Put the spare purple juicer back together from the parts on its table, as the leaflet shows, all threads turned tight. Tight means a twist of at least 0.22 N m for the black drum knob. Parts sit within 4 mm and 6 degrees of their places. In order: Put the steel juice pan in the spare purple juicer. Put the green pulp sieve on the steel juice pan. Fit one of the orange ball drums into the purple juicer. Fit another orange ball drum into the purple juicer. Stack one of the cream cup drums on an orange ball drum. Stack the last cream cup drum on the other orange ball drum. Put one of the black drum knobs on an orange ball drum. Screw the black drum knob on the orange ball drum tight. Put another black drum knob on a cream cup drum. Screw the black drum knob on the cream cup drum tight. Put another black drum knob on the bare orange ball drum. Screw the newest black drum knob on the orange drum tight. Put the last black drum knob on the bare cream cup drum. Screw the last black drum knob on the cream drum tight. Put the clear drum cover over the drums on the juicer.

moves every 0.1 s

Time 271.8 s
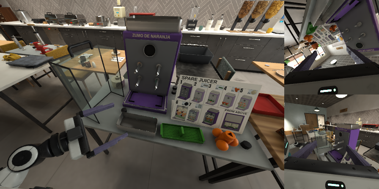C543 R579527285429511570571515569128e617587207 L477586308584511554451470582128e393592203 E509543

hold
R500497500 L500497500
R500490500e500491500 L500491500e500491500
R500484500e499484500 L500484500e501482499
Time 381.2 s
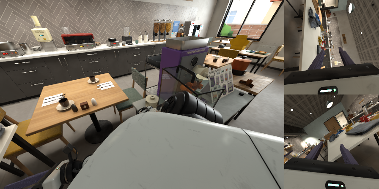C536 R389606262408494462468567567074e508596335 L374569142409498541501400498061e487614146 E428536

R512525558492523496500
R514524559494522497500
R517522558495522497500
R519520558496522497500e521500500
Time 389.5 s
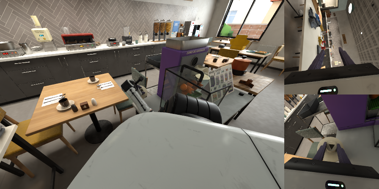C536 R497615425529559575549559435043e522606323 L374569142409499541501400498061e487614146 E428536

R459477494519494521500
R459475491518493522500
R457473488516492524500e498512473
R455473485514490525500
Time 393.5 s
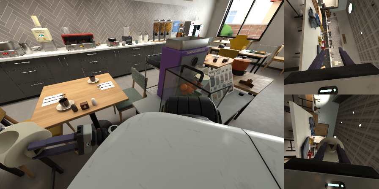C536 R408585287414472458523404517043e537616292 L374569142409499541501400498061e487614146 E428536

R510494482476486496500
R510494486478487497500
R508494488481489497500
R506495491486491497500
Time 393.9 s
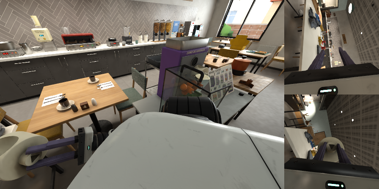C536 R412583281420464453512412547043e538616290 L374569142409499541501400498061e487614146 E428536

R505496495491494499500
R503497498495497501500
hold
hold
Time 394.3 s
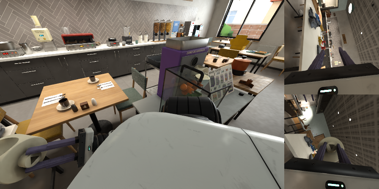C536 R413582280422460452508417555043e538616290 L374569142409499541501400498061e487614146 E428536

hold
B497500502
B489500507
B478500515
B467499522
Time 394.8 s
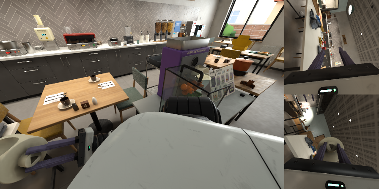C536 R413583280422461452508417555043e538616290 L374569142409499541500400498061e488614146 E428536

R501498498 L503499498 B457499529
B448498535
B442498539
B438498542
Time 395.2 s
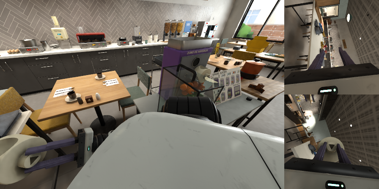C536 R413583280422460452508417555043e537616290 L374569142409499541501400498061e487614146 E428536

B436498544
B435497544
B437497543
B441497540
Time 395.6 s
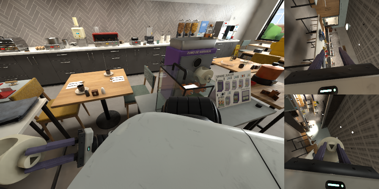C536 R413582280422460452508417555043e537616290 L374569142409498541501400498061e487614147 E428536

B447498536
B455499531
B464499525
B474499518
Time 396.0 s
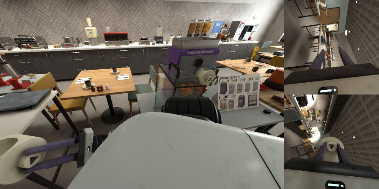C536 R413582280422460452508417555043e537616290 L374569142409498541501400498061e487614147 E428536

R500500501 L498500502 B485500510
B495500502
B497500494
B492500486
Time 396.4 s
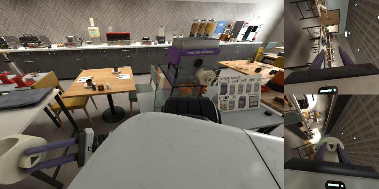C536 R413583280422461452508417555043e538616290 L374569142409499541501400498061e487614147 E428536

B486501478
R502497500 B480501471
L500500500 B476501463
L500500501 B471501456
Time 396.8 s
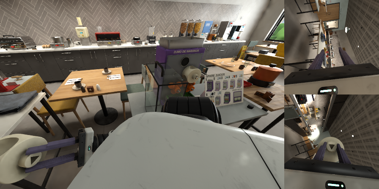C536 R413583280422461452508417555043e538616290 L374569142409499541501400498061e487614146 E428536

B467501449
R501498500 B464502443
L501500500 B460502438
B457503433
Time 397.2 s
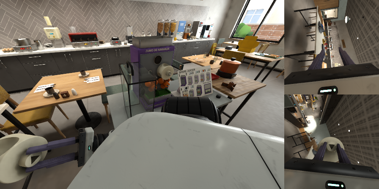C536 R413582280422461452508417555043e542616289 L373569143409499541501400498061e488614147 E428536

B455503429
R501499499 B453503425
L500500500 B450503422
B449504420
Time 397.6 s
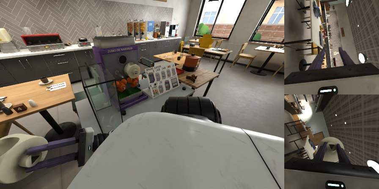C536 R413583280422461452508417555043e538616290 L373569143409499541501400498061e487614147 E428536

R501498500 B448504418
B448504418
L500500500 B448504418
R500498499 B449504420
